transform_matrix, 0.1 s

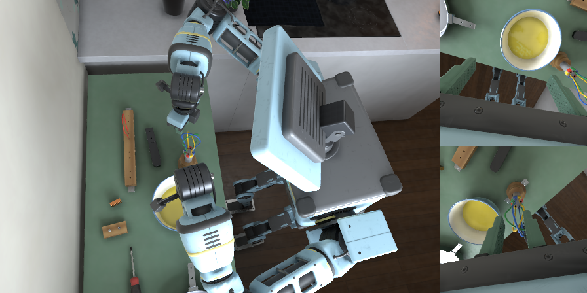R 399 -191 1122, 1 0 -100, -62 -78 -1, 29. L 428 57 1141, 0 0 -100, 0 -100 0, 110. Base. Camera 503 242 1987, -22 -36 -91, -96 22 14
right matrix: 0.781 -0.624 0.011 0.399 -0.625 -0.781 0.005 -0.191 0.006 -0.011 -1.000 1.122; gripper: 0.029
left matrix: 1.000 0.000 0.001 0.428 0.000 -1.000 -0.004 0.057 0.001 0.004 -1.000 1.141; gripper: 0.110
base: 0.000 0.000 0.000

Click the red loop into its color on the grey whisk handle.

right matrix: 0.608 -0.794 0.011 0.441 -0.794 -0.608 0.002 -0.222 0.005 -0.010 -1.000 1.106
